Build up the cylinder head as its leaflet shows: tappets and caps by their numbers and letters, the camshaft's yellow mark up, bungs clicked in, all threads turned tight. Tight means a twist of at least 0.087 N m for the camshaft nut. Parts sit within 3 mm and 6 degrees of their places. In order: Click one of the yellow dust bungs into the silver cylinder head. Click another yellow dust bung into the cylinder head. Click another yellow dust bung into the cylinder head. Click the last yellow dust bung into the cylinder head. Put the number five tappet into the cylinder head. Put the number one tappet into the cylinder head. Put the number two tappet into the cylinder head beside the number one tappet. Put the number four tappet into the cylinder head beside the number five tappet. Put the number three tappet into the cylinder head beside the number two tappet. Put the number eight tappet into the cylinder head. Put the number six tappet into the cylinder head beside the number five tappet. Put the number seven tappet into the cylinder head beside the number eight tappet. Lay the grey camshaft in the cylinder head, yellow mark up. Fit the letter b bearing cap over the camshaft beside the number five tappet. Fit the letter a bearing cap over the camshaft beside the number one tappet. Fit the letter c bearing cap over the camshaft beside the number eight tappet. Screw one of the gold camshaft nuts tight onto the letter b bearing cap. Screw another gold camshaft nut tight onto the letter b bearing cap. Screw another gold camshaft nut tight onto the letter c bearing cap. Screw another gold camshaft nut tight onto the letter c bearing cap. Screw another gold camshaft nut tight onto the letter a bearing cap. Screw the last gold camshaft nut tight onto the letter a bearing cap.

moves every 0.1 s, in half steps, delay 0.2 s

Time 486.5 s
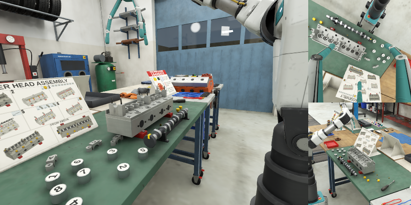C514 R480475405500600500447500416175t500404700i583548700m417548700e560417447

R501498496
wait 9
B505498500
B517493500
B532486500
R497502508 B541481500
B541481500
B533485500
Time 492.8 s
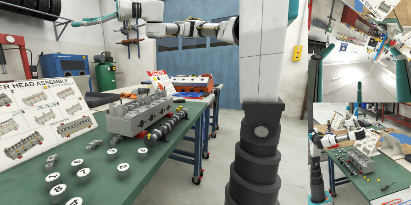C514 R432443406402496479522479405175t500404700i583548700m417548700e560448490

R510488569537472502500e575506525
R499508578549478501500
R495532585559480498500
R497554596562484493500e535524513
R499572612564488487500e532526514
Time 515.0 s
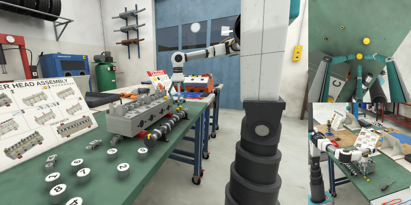C514 R538563495500600500584500446035t500476699i521513699m479512699e625475499

hold
hold
R502498497
hold
Rt500502500i499499500m502499500
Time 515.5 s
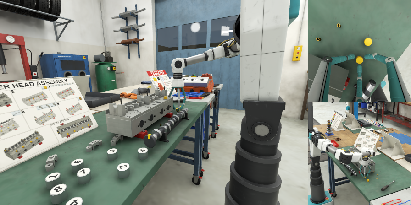C514 R538571495500600500584500446035t500476699i521513699m479512699e624476499

R499498497t500508500i494496500m507496500
R499500497t500501500i500499500m501499500
Rt500507498i491494497m510494497
Rt500502500i499499500m502499500
Ri498499501m503499501
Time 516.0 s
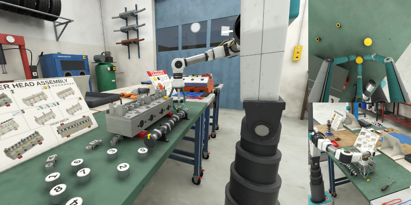C514 R538571495500600500584500446026t500481699i517510699m484509699e624476499

Rt500503500i496498500m505497499
Rt500513495i482490493m518489492
R501494498t500517493i478488490m522487489
R501476498m520489491
R501452498
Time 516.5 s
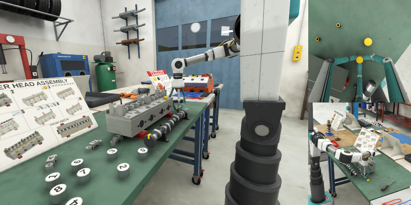C514 R538571495500600500584500446019t500484699i514508699m488507699e624476499

R499416497t500514495i481487492
R499388494e511472498
R491366485
R481362471500498500500
R460376445t500516494i479486490m521488491
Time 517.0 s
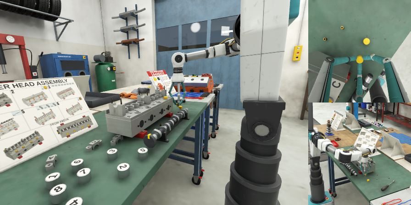C514 R538560495500600500584500446017t500485698i514508698m488507698e626474499

R440398423498496499500t500519493i475484488m524486489
R423432399t500521492i472483487m527484487
R414460387498496499500e388478515
R411486380501496498500
R411500380500496500500i473482486
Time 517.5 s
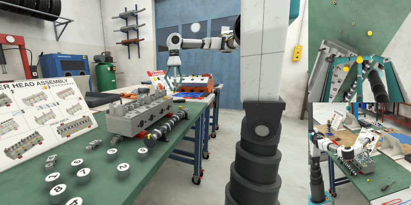C514 R529536484500600500585500448017t500485697i514508698m489507698e616468501

R414508384500496500500
R421516394
R442522421
R463526450
R485520476
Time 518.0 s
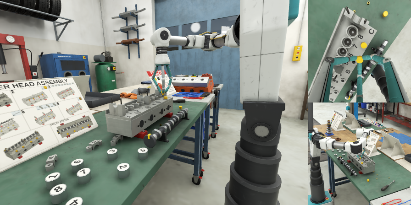C514 R510535459501600500587499450017t500485697i514508698m489507698e587466501

Re500500500
hold
hold
hold
R501498498500498500500
